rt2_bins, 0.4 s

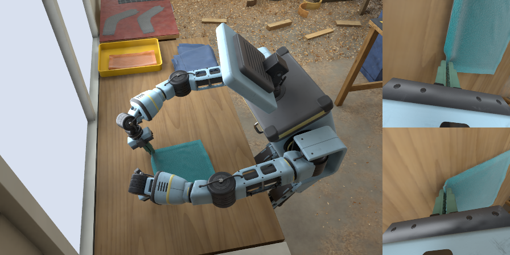R 584 -164 24, -40 24 -88, -91 0 41, 4. L 588 69 26, -39 -23 -89, -91 0 41, 4. Base. Camera 656 734 1198, -19 -63 -75, -96 29 0

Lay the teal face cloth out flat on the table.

0 130 128 129 128 122 126 211 129 127 128 128 120 128 222 128 128 128
